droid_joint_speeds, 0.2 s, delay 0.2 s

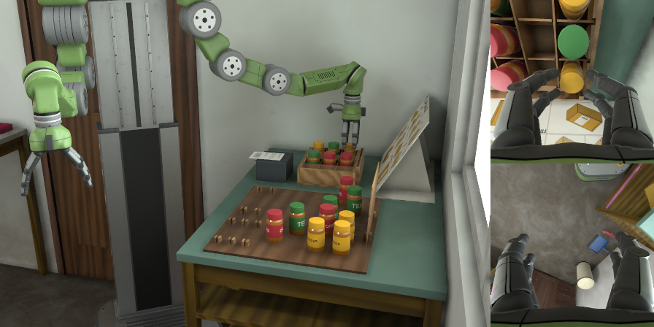R joints 10 -24 87 54 110 159 11, 461 -259 1022, 0 0 -100, 0 100 0, 126, tips 18 -74 147, 18 74 147, -18 74 147, -18 -74 147. L joints 92 30 26 39 141 117 15, 60 751 899, 0 0 -100, -84 55 0, 40, tips 19 28 146, 18 -28 147, -18 -28 146, -18 28 147. Torso joints 781. Base. Camera 1774 -181 1502, -90 28 -33, 30 95 -2

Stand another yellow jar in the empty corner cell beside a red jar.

[0.00, 0.00, 0.00, 0.00, 0.00, 0.00, 0.00, 0.00, 0.000, 0.000, 0.000, 0.000, 0.000, 0.000, 0.000, 0.000, 0.000, 0.000, 0.000, 0.000, -0.22, -0.57, 0.49, 0.36, -0.28, 0.46, -0.10, 0.78, 0.000, -0.018, 0.000, 0.000, 0.023, -0.005, 0.000, 0.020, -0.005, 0.000, -0.022, -0.005, 0.000, 0.000, 0.000, 0.00]
